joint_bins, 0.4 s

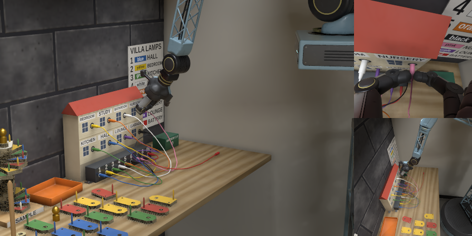R joints 30 64 1 100 3 -25 76, 762 -407 201, 55 -34 -76, -37 -92 14, 3, tips 0 -16 158, 30 126 156, 0 11 160, -30 126 155. Torso joints 826. Base. Camera 234 1792 709, 17 -96 -23, -98 -17 0

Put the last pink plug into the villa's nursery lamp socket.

129 125 129 134 127 124 128 8 128 116 136 128 128 128 128 147 141 128 128 128 128 128 128 128
